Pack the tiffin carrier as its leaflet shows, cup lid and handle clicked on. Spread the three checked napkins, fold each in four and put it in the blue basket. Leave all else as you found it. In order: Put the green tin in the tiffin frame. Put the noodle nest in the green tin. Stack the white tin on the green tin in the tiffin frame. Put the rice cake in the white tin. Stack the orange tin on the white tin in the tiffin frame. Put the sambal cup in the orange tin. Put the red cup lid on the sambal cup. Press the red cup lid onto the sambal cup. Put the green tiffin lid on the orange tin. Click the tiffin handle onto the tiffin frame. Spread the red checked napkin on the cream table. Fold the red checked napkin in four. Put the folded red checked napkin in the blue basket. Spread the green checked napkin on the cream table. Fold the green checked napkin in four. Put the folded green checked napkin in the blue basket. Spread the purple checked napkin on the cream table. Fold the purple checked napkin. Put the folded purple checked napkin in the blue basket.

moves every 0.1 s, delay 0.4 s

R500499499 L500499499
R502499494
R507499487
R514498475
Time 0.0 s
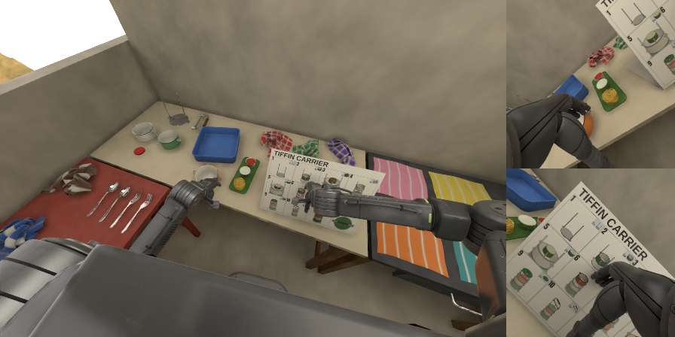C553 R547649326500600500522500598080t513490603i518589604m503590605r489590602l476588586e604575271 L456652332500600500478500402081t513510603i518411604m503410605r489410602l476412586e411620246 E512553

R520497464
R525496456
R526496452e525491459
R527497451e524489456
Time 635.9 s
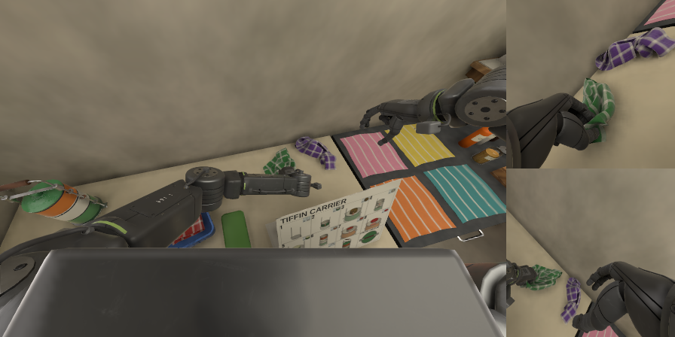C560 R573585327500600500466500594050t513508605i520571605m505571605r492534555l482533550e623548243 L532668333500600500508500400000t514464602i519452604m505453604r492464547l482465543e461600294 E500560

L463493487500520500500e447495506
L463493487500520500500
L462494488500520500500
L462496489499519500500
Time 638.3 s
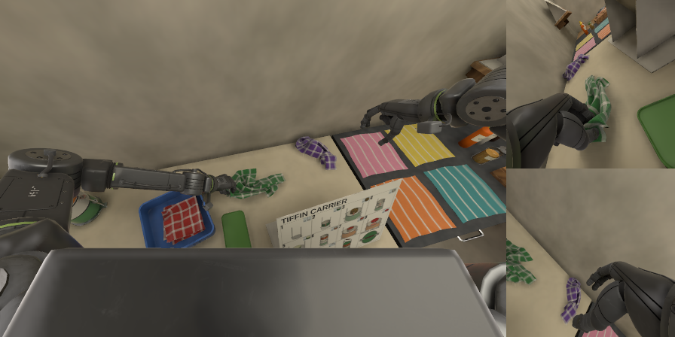C560 R574584327500600500466500594050t513508605i520571605m505571605r492534555l482533550e624548243 L470665318500600500415500447000t513464602i519452604m505453604r492464547l482465543e391576291 E500560

R467512512500508500500 L495498498500501500500
R457515517500511500500 L494498497
R450518520500513500500t500500499i500499500m500499500e487502559 L493498497e498497499
R448519521501514500500t500506499i500497499m500497499 L492498496
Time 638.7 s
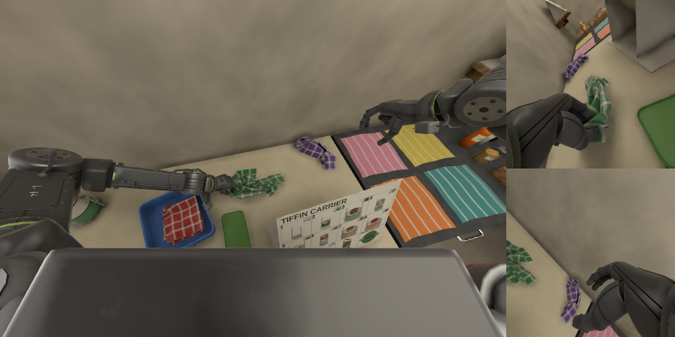C560 R572585328500600500468500595048t513509605i520569606m505569605r492534555l482533550e624548246 L469664318500600500415500447000t513464602i519452604m505453604r492464547l482465543e391576292 E500560

R448518520501514500500t500501500i500499500m500499500 L492498496500501500500
R448519519501514500500t500504500i500498500m500498500 L493497496
R450523517501513500500t500499500i500501500m500501500e467506560 L493497496
R452528515501512500500i500501500e462500557 L493497496500501500500
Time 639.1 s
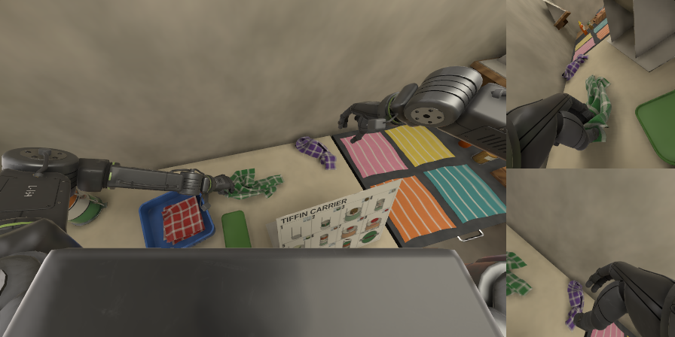C560 R557591334500600499481501598041t513512604i520565605m505565605r492534555l482533550e620549263 L468664317500600500415500448000t513464602i519452604m505453604r492464547l482465543e390575291 E500560

R456534513501511500500t500499500e461493552 L493498496
R459538511500510500500e458491548 L493498496
R461541509500510500500e454489544 L493497497
R462542508500509500500e450489542 L493497497500501500500
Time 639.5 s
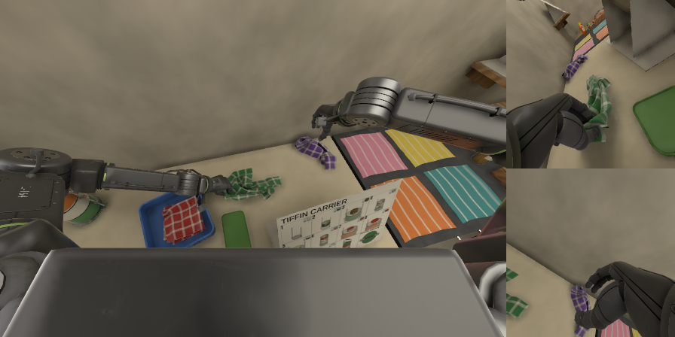C560 R540599341500600500497500600039t513513604i520565605m505565605r492534555l482533550e610551284 L465663316500600500414500449000t513464602i519452604m505453604r492464547l482465543e388573289 E500560

R462543508501509500500e447493539 L493497496
R462542508501509500500e444500535 L493498496
R462542509501510500500e444509531 L493497496
R463542508501509500500 L494497496500501500500
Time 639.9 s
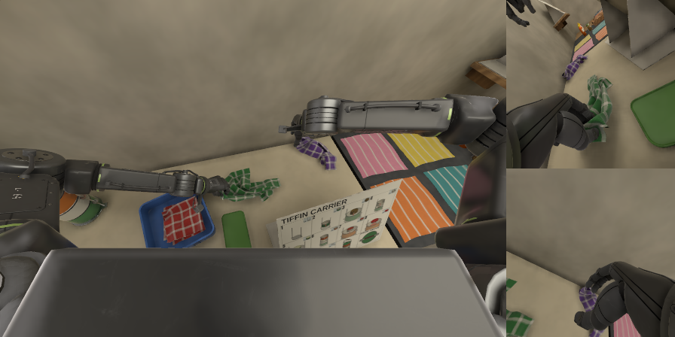C560 R527613345500600499508501600039t513513604i520565605m505565605r492534555l482533550e595548300 L463663316500600500414500449000t513464602i519452604m505453604r492464547l482465543e387572288 E500560

R465544507501509500500 L494497496
R469547504501508500500 L494498496
R475550502500508501500e461540506 L494498496
R479553499500507501500e464539502 L494497496500501500500
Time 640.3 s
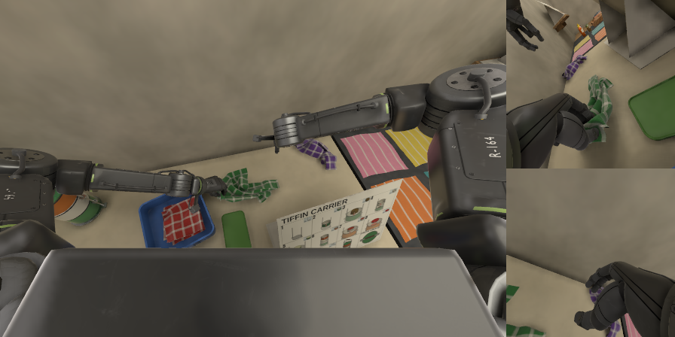C560 R514627348500600500519500598039t513513604i520565605m505565605r492534555l482533550e577549310 L461661314500600500413500450000t513464602i519452604m505453604r492464547l482465543e385570287 E500560

R482555498501506501500e468544497 L494497496
R483556497501506500500 L494497496
R484556496501506500500 L494497497500501501500
R485554496501506500500 L494498497
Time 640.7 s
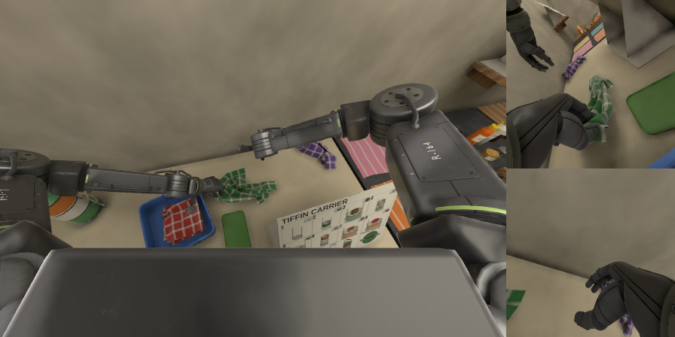C560 R505644350500600500528500596039t513513604i520565605m505565605r492534555l482533550e563562313 L459661313500600500413500451000t513464602i519452604m505453604r492464547l482465543e384569285 E500560

R488547497501505500500 L495498497
R491537497 L497498497
R495522498500502500500
hold
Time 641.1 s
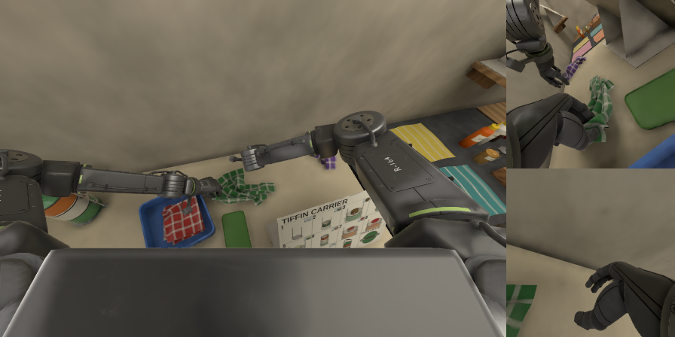C560 R498662349501600500535499594039t513513604i520565605m505565605r492534555l482533550e552577311 L456660313500600500412500452000t513464602i519452604m505453604r492464547l482465543e383567285 E500560

R501503499
hold
hold
hold
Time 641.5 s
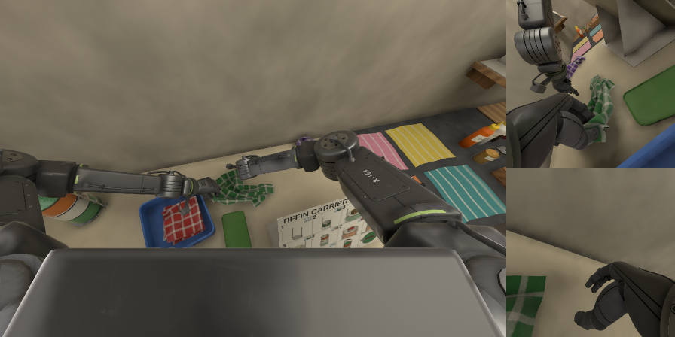C560 R496672349501600501538499593039t513513604i520565605m505565605r492534555l482533550e546584308 L455660312500600500412499452000t513464602i519452604m505453604r492464547l482465543e382567284 E500560

hold
hold
R502499499 L502500499
R503499499
Re499497501
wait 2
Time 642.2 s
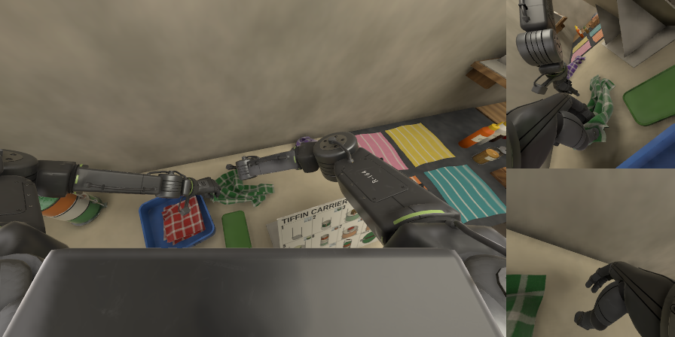C560 R496672349501600501538499593039t513513604i520565605m505565605r492534555l482533550e546585307 L455660312500600500412499452000t513464602i519452604m505453604r492464547l482465543e382567284 E500560

L501499499
hold
R499499499500499500500t500498500i500502500m500502500 L502498498
R497499499500496500500 L503497497
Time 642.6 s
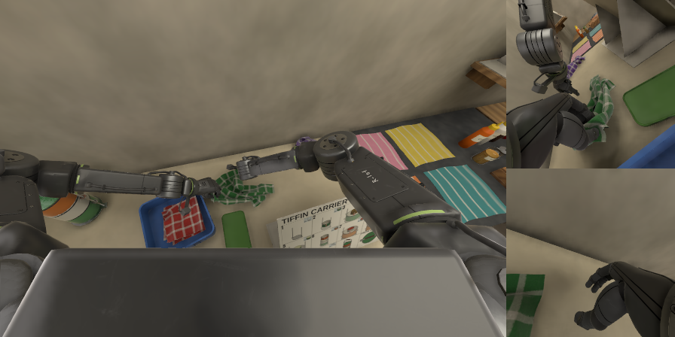C560 R496672349501600501538499593039t513513604i520565605m505565605r492534555l482533550e546584308 L456660312500600500412499452000t513464602i519452604m505453604r492464547l482465543e382567284 E500560

R493498500500492501500 L504496495501499500500
R488497500500487501500e500502500 L505494492501498500500
R485496500501484501500e502503499 L506493490500497500500
R483496499500482500500e502504498 L507492489500497500500
R483495500500482500500e502505498 L508492490500497499500
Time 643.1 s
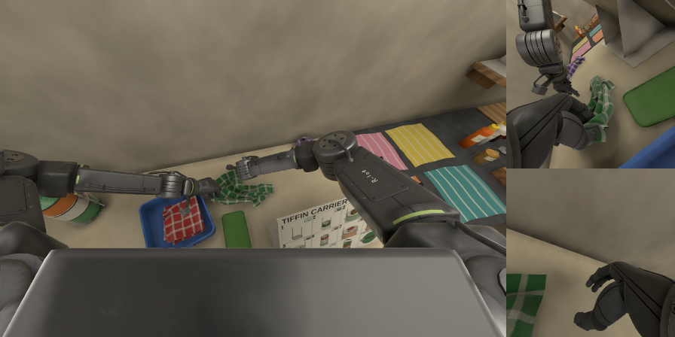C560 R495672349501600500534499594043t513511604i520567605m505567605r492534555l482533550e546584308 L456660312500600500412499452000t513464602i519452604m505453604r492464547l482465543e382567284 E500560

R482496500500481500500e503504497 L508491490500497499500
R482496500500481501500e500501499 L507491490500497500500
R482496500501481501500e498498501 L507491490500497500500
R484495500501483501500e497495502 L507492490
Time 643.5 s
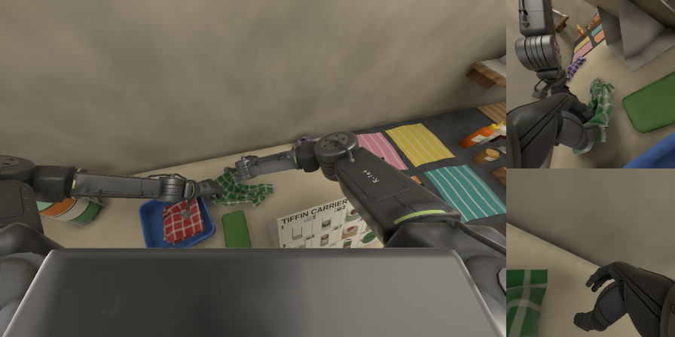C560 R490671349501600501515499599043t513511604i520567605m505567605r492534555l482533550e546585308 L458657309500600500414500449000t513464602i519452604m505453604r492464547l482465543e381568281 E500560

R487496499500486501500 L506494491501498500500
R491497499500490501500 L504496493
L503498496500499500500
hold
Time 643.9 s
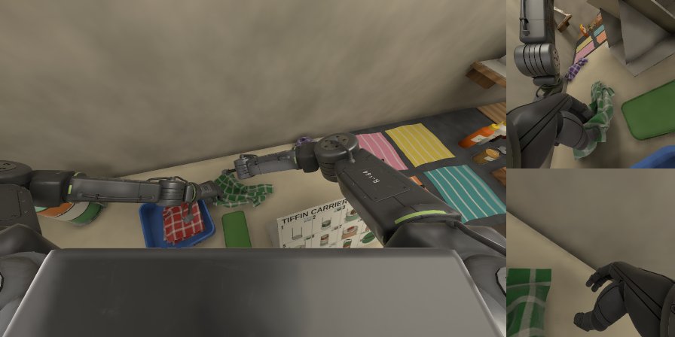C560 R483670350500600501494499600043t513511604i520567605m505567605r492534555l482533550e546584308 L460654306500600500416500446000t513464602i519452604m505453604r492464547l482465543e380569280 E500560

hold
L501499499
hold
hold
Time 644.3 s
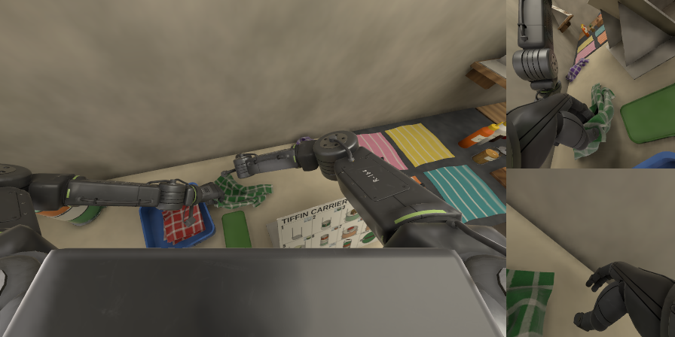C560 R481670350499600501485499599043t513511604i520567605m505567605r492534555l482533550e546584308 L461654304500600500417500445000t513464602i519452604m505453604r492464547l482465543e380570279 E500560

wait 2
R499499499500499500500t500501500i500499500m500499500
R497500499500497500500
R495500498500496500500
R494500498500496500500
R494500498500495500500
R494500498500495500500
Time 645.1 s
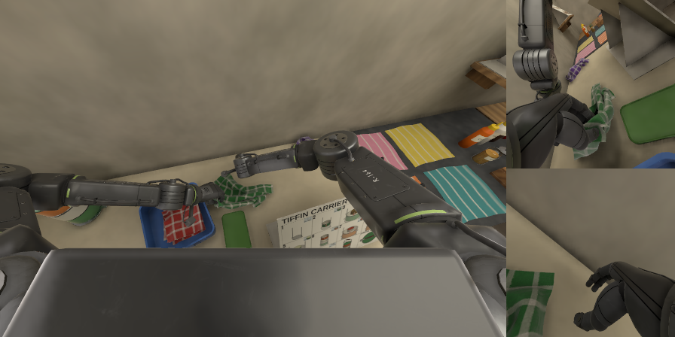C560 R480670350499600501484499599042t513512604i520567605m505567605r492534555l482533550e545584308 L461654304500600500417500445000t513464602i519452604m505453604r492464547l482465543e379570279 E500560

R494501498500495500500
R493501498500495500500
R493501498501495500500e497505497
R493500497501495500500e498506497
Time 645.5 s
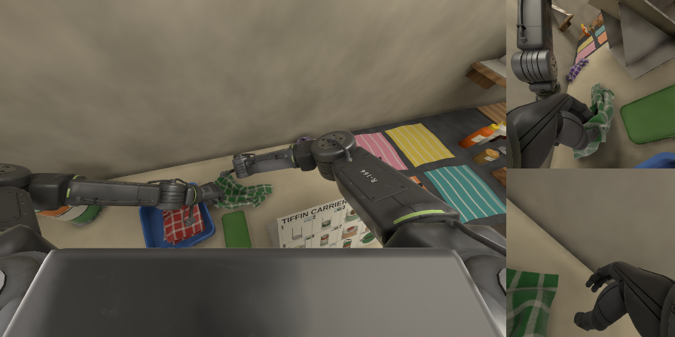C560 R478670350499600501479499598041t513512604i520566605m505566605r492534555l482533550e544584308 L461654304500600500417500445000t513464602i519452604m505453604r492464547l482465543e380570279 E500560

R494500497500496500500e498506497
R494500498500496500500
R494500498500495500500
R494500498500495500500
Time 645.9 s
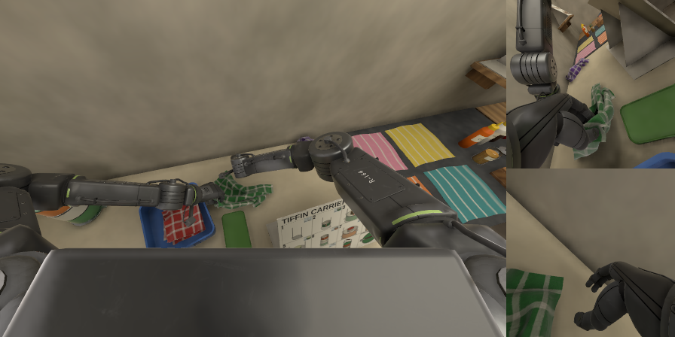C560 R475670349500600501473499596041t513512604i520566605m505566605r492534555l482533550e543585307 L461654304500600500417500445000t513464602i519452604m505453604r492464547l482465543e380570279 E500560

R494500498500495500500
R494500498500495500500
R494500498500495500500
R493500498500495500500
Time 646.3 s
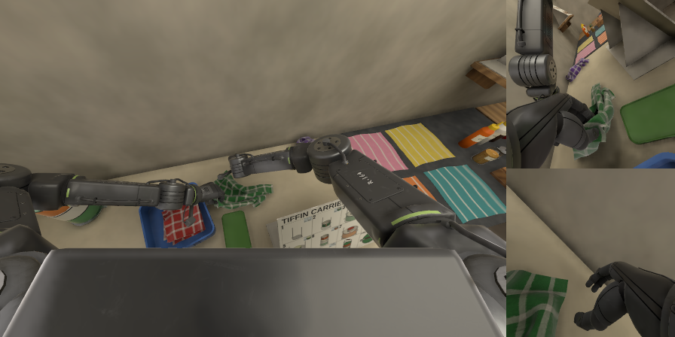C560 R473671349500600501468499595041t513512604i520566605m505566605r492534555l482533550e542586307 L461653304500600500417500445000t513464602i519452604m505453604r492464547l482465543e380570279 E500560

R494500498501495500500
R494501498501496500500e496506496
R494501498500496500500e497507496
R494502498500496500500e496507496
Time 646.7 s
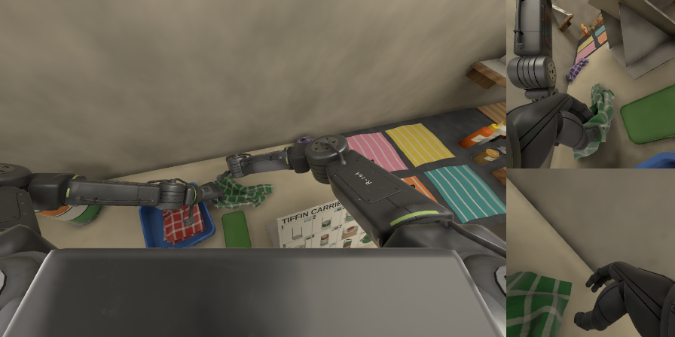C560 R471671348500600501462499593041t513512604i520566605m505566605r492534555l482533550e540586307 L461653304500600500417500445000t513464602i519452604m505453604r492464547l482465543e380570279 E500560

R494502498500495500500e496505496
R494502498500495501500
R494502497500495501500
R494502497500496500500
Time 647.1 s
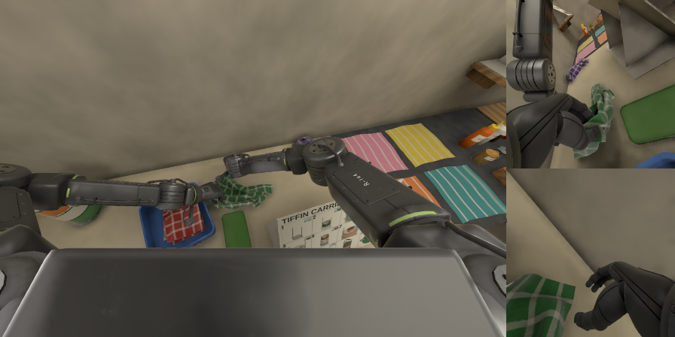C560 R468671348500600501458499591041t513512604i520566605m505566605r492534555l482533550e539587306 L461653304500600500417500445000t513464602i519452604m505453604r492464547l482465543e380569279 E500560

R496503498e495506495
R498505499
R501506499
R501506499
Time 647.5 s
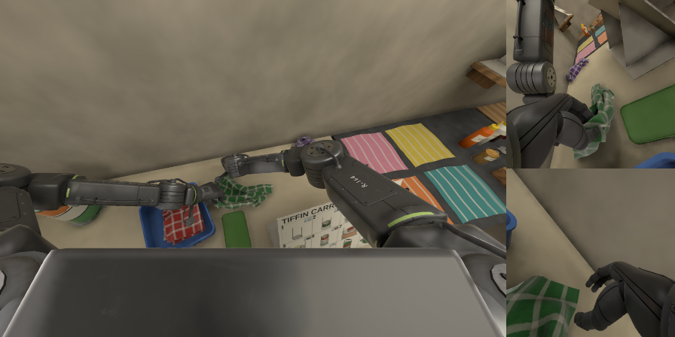C560 R466672348500600501453499588041t513512604i520566605m505566605r492534555l482533550e538588305 L461653304500600500417500445000t513464602i519452604m505453604r492464547l482465543e380570279 E500560

R501507498
R501507499e497508494
R501506499e498509494
R501506499e498509493
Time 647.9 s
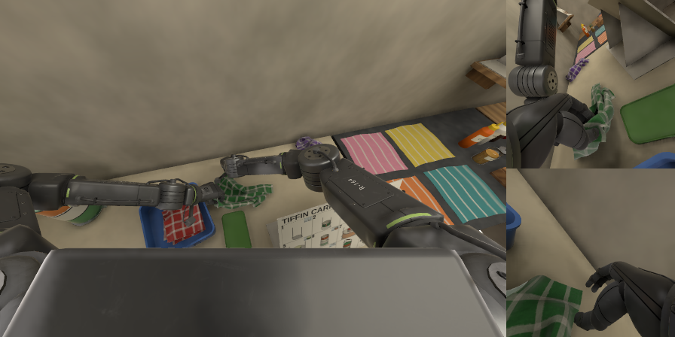C560 R465675348500600501452499588041t513512604i520566605m505566605r492534555l482533550e537591303 L461654304500600500417500445000t513464602i519452604m505453604r492464547l482465543e380570279 E500560

R501506499
R501507499
R501507499
R501505499
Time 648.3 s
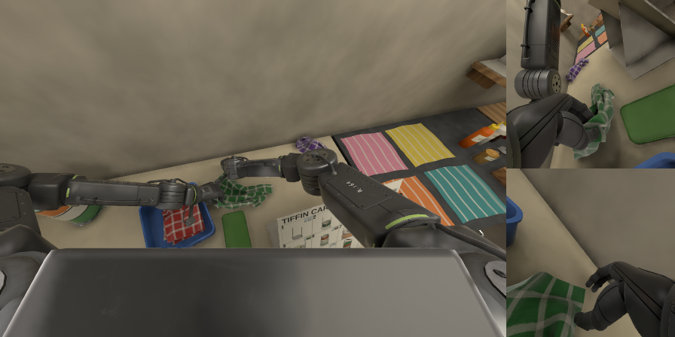C560 R465677348500600501452500588041t513512604i520566605m505566605r492534555l482533550e536593301 L461653304500600500417500445000t513464602i519452604m505453604r492464547l482465543e380569279 E500560

hold
hold
R501500498
hold
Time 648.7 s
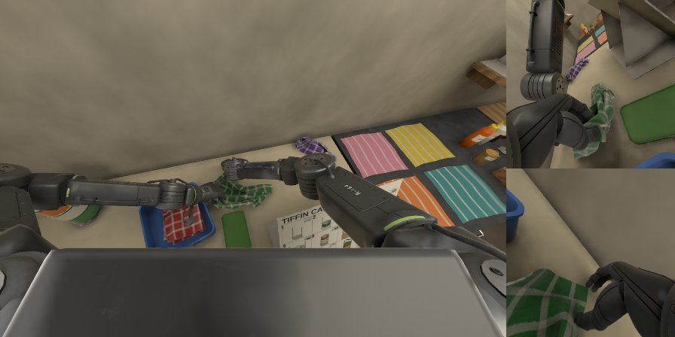C560 R465679348500600501452499588041t513512604i520566605m505566605r492534555l482533550e535595300 L461653304500600500417500445000t513464602i519452604m505453604r492464547l482465543e380569279 E500560

hold
R501499499
hold
R501501498e500504496
R500503496e499507494
R500505495e499509492
R500504495e498508493
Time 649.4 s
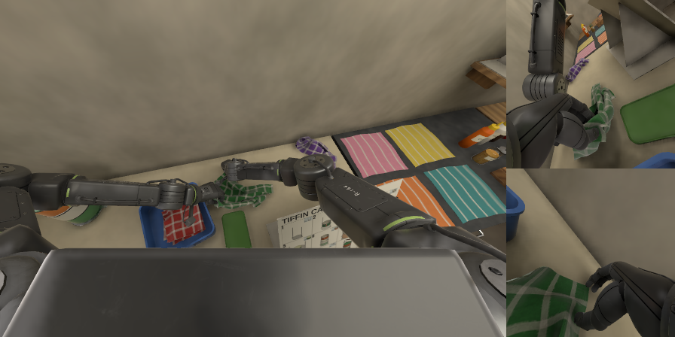C560 R465680348500600501452499588041t513512604i520566605m505566605r492534555l482533550e534595300 L461653304500600500417500445000t513464602i519452604m505453604r492464547l482465543e380569279 E500560

R500503496
hold
R501500499
hold
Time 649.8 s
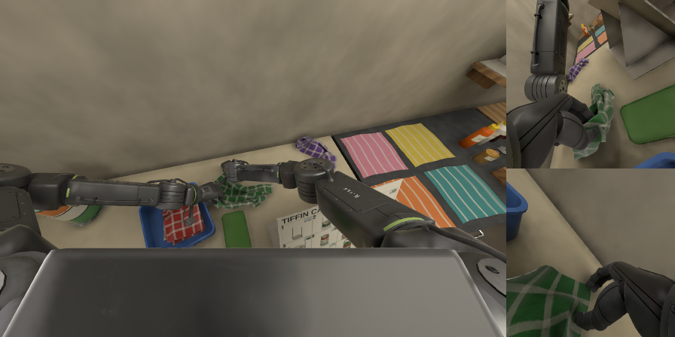C560 R465681347500600501452500588041t513512604i520566605m505566605r492534555l482533550e534598298 L461653304500600500417500445000t513464602i519452604m505453604r492464547l482465543e380569279 E500560

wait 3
R501500499
R501501499
R501502498
R501503498
hold
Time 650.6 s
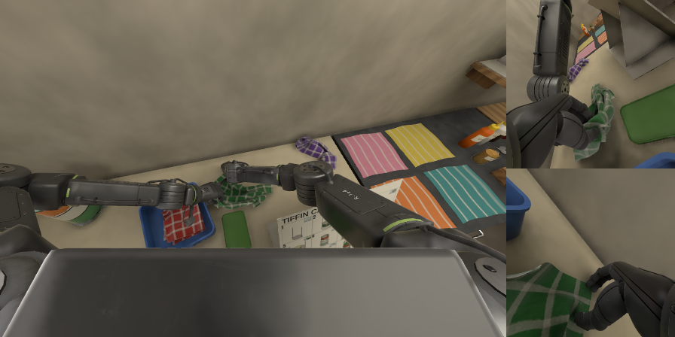C560 R465682347500600501452499588041t513512604i520566605m505566605r492534555l482533550e534598297 L461653304500600500417500445000t513464602i519452604m505453604r492464547l482465543e380570279 E500560

R501502499
hold
hold
hold
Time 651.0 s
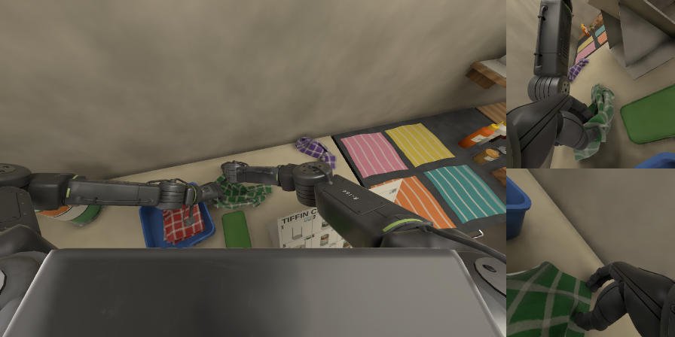C560 R465682347500600501452499588041t512512604i520566605m505566605r492534555l482533550e534599297 L461653305500600500417500445000t513464602i519452604m505453604r492464547l482465543e380570279 E500560

Rt501500500i500501500
hold
R501501499500499500500i500500501
Rt501508500i500496500m500497500
R501502499t501515498i500493499m500494499r500500498l500500498
Rt501519496i500490498m500491498
Rt501516496i499490498m500491498r500500497l501500498
R502501498m500493499l501501498
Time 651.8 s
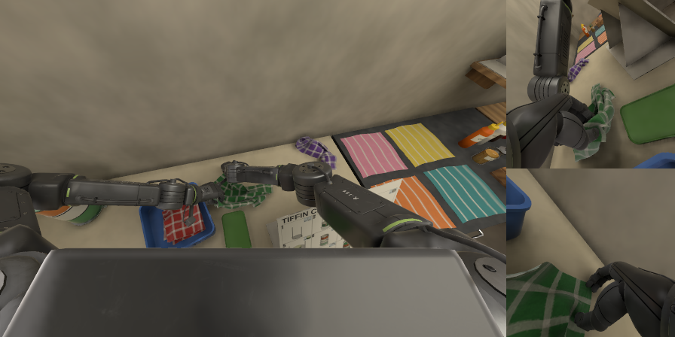C560 R465682347500600501452499587037t513515604i520565605m505565605r492534555l482533550e533598297 L461654305500600500417500445000t513464602i519452604m505453604r492464547l482465543e379570279 E500560

Rt500501500i500497500m500497500r500500498
Rt500496502i500499501m500500501r500500498l500500498
R502501499t499494502i501500501r500500498l500500498
R501502499t499494502i500501501m500501501r500500498
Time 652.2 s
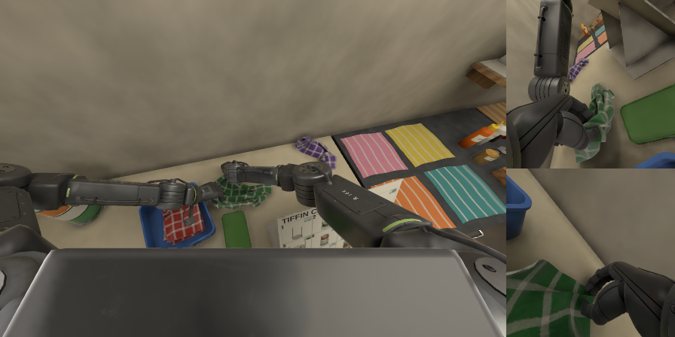C560 R465683347500600501451499587010t514532601i519555603m505555603r492534552l483533547e533599297 L461653305500600500417500445000t513464602i519452604m505453604r492464547l482465543e380570279 E500560

Rr499501499l500501499
Rt500497501r499501500l500500501
Ri501502501m500501501
Rt500496501i501503501m500502501r500500502
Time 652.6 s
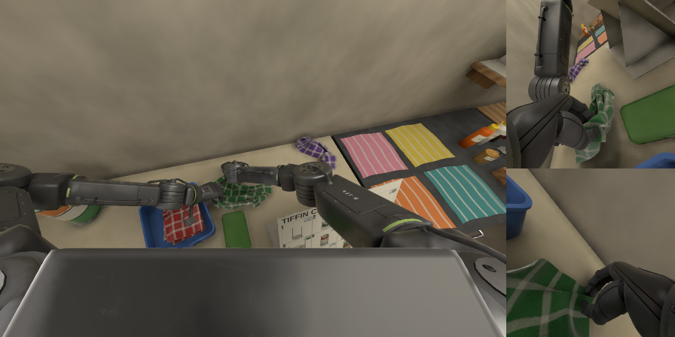C560 R465683347500600501451499587015t513527603i519554604m505555604r492534550l482534545e533599297 L461653305500600500417500445000t513464602i519452604m505453604r492464547l482465543e379570279 E500560

R502502498t500495501r500500503l500499502
Rt500495502
R502501498t500498501i501500501m500499501r500500504l500499504
Rt500502500i500501500m500499500l500500502
R501502499t501509498i499496500m500495499r500500499l501501500
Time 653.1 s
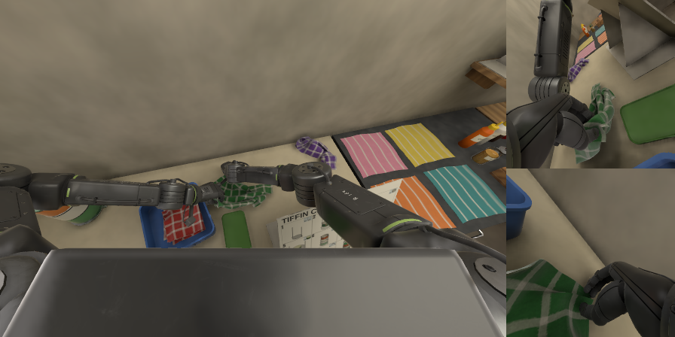C560 R465682347500600501451499587016t513526603i519554604m505555604r492534551l482533546e533599297 L461654305500600500417500445000t513464602i519452604m505453604r492464547l482465543e379570279 E500560

Rt501515495i499493498m500493497l501500498
Rl501500498
Rt501509497i500494499m500495499r500500498l500500498
Rr500500498l500500498
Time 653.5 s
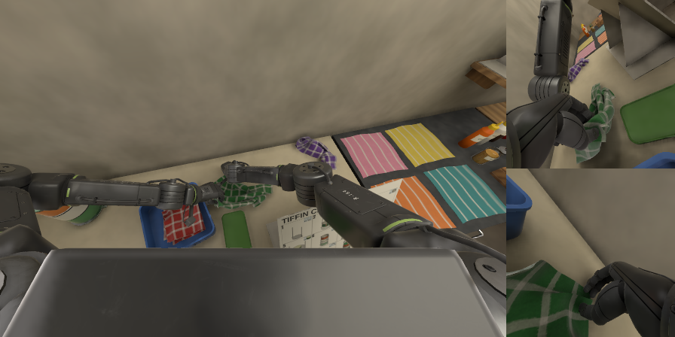C560 R465682347500600501451499587014t513527603i520554604m505554604r492534555l482533549e534599297 L461654305500600500417500445000t513464602i519452604m505453604r492464547l482465543e380570279 E500560

R502501498t500503500m500497500r500500498
Rt500505499i499497500m500496499r500500498l501501498
Rr500500498
Rt500506498i499496499m500495498r500500498l500501498
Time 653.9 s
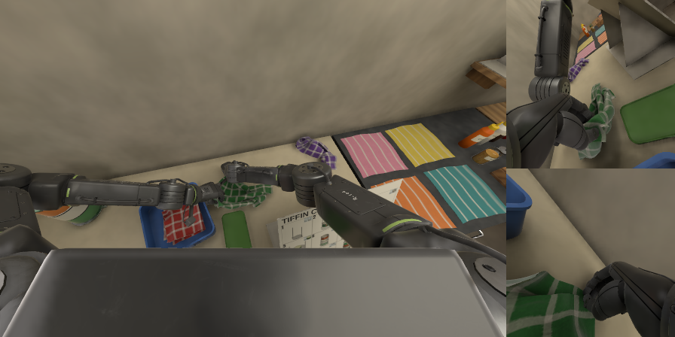C560 R465683347500600501451499587000t514539600i519547603m505548603r492534551l482533546e533599297 L461653305500600500417500445000t513464602i519452604m505453604r492464547l482465543e380570279 E500560

R502503499i500495499m500494498r500501498
R502502499t501507498
Rl500501499
Rt501508497r500501499
Ri499495498m499493497
Rt501508496
Rr499501499
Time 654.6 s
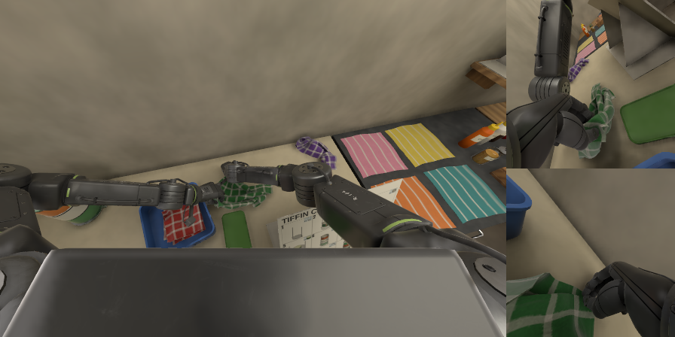C560 R465683347500600501451499587000t514539601i520546604m506547604r492535548l482535543e533599297 L461653305500600500417500445000t513464602i519452604m505453604r492464547l482465543e380570279 E500560

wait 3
R502498499
R503496499
R504492499e508502500
R505488500e512502501
R506483500e515499504
R507478501
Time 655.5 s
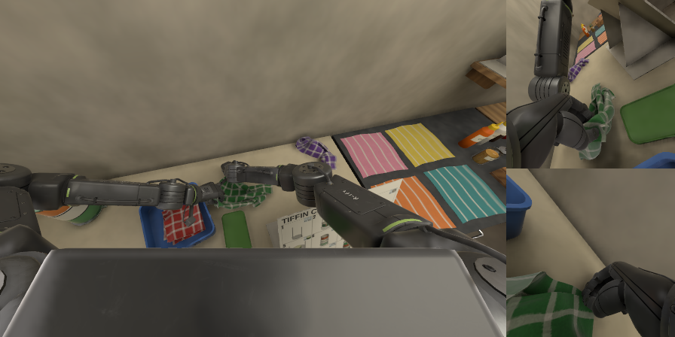C560 R465682347500600501451500587000t514539601i519545604m505546604r491536547l482535543e534599297 L461653305500600500417500445000t513464602i519452604m505453604r492464547l482465543e380570279 E500560

R508474502
R508474502
R506480501t500508497
R504489500
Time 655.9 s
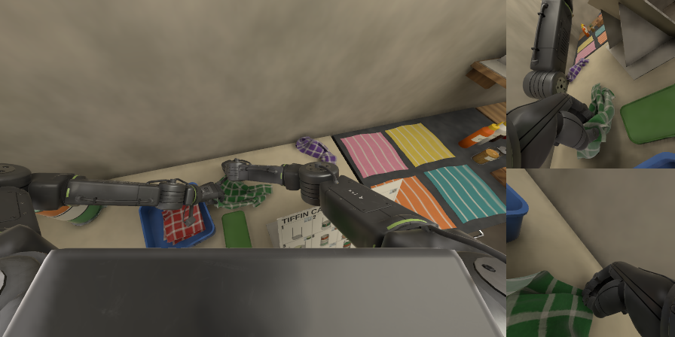C560 R467677347500600501452499587000t514539601i520545604m505546604r491536547l482535543e539598298 L461653304500600500417500445000t513464602i519452604m505453604r492464547l482465543e380569279 E500560

hold
Rt500509496i499495498
hold
hold
